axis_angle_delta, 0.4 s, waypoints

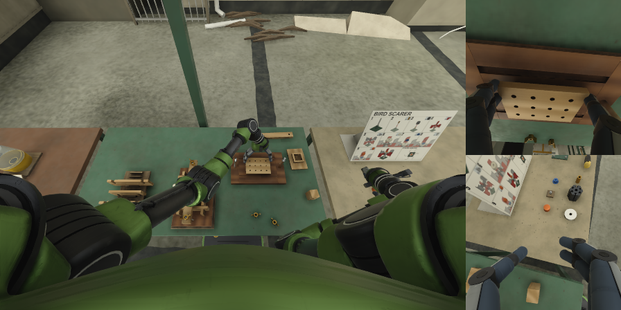R 303 -560 242, 16 -50 -85, -95 -31 0, 50, tips 0 -34 146, 12 33 147, -12 33 147. L 506 -140 53, -28 -1 -96, 0 -100 1, 126, tips 0 73 145, 12 -74 146, -12 -73 146. Base. Head 0 62. Camera 98 -2 875, 47 0 -88, 0 -100 0

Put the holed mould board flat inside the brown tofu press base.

right position: 0.0 0.0 0.0; gripper: 5.0; thumb: 0.0 -0.1 0.0; index: 0.0 0.0 0.0; middle: 0.0 0.0 0.0
left position: 0.0 0.1 -1.1; rotation: 0.38 0.92 0.06 0.1; gripper: 11.4; thumb: 0.0 -2.3 0.5; index: 0.0 1.9 0.5; middle: 0.0 1.9 0.5
base: 0.0 0.0 0.0
